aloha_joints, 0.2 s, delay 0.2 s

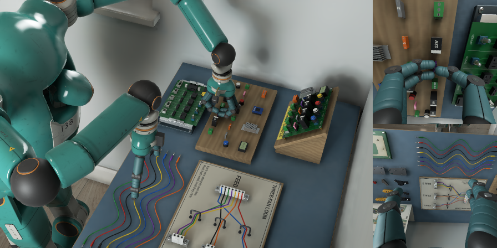R joints 93 66 -66 113 103 -95 -22, 401 -179 260, 0 0 -100, 0 100 0, 126, tips 0 -75 146, 12 74 147, -12 74 147. L joints 89 65 -108 85 102 -54 27, 498 338 26, 3 -1 -100, -99 11 -3, 0, tips 0 9 129, 12 -8 130, -12 -8 130. Torso joints 487. Base. Camera 691 -1154 1357, -14 72 -68, 97 24 5
[1.552, 1.137, -1.881, 1.481, 1.775, -0.947, 0.473, 0.00, 0.000, 0.009, 0.129, 0.012, -0.008, 0.130, -0.012, -0.008, 0.130, 1.626, 1.150, -1.145, 1.968, 1.804, -1.660, -0.379, 1.00, 0.000, -0.075, 0.146, 0.012, 0.074, 0.147, -0.012, 0.074, 0.147, 0.487, 0.000, 0.000, 0.000]

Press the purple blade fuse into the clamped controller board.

[1.565, 1.149, -1.876, 1.494, 1.777, -0.962, 0.475, 0.00, 0.000, 0.007, 0.128, 0.012, -0.006, 0.129, -0.012, -0.006, 0.129, 1.626, 1.151, -1.145, 1.969, 1.804, -1.660, -0.378, 1.00, 0.000, -0.075, 0.146, 0.012, 0.074, 0.147, -0.012, 0.074, 0.147, 0.487, 0.000, 0.000, 0.000]
